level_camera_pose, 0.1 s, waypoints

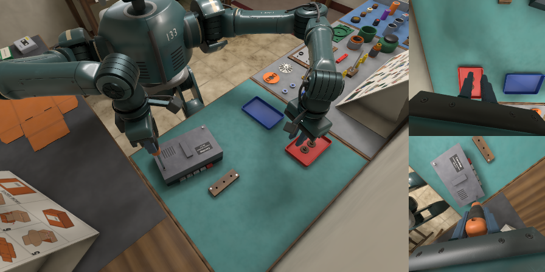R -156 464 301, 2 100 1, 23 0 -97, 31. L 239 565 365, 0 100 0, -47 0 88, 18. Base. Camera 676, -4 83 56, 100 5 0
R461616325502600501523500403031 L560641341500600500453500588018 B500500500

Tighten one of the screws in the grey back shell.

R461616326502600500436501424001 L560641341501600501453500588018
